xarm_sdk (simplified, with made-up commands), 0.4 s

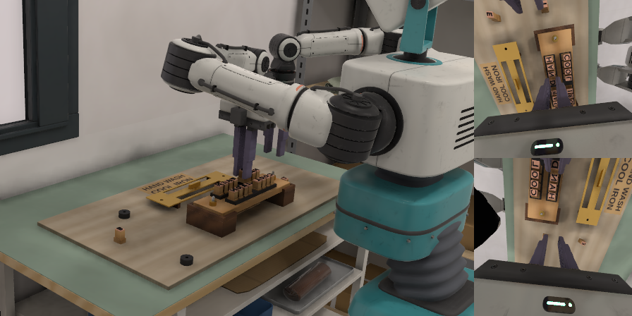R 470 -140 116, 0 0 -100, 100 8 0, 27. L 438 19 100, 0 0 -100, -100 -7 0, 15. Base. Camera -451 1110 615, 61 -73 -32, -75 -66 8
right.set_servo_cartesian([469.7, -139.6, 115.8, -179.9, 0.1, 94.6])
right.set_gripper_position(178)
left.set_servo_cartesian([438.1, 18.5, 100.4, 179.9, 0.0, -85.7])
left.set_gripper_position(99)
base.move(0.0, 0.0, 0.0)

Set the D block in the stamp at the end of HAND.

right.set_servo_cartesian([469.7, -139.5, 115.9, -180.1, 0.1, 94.6])
left.set_servo_cartesian([438.3, 19.5, 94.8, 179.9, 0.0, -85.7])
left.set_gripper_position(52)
base.move(0.0, 0.1, 0.0)
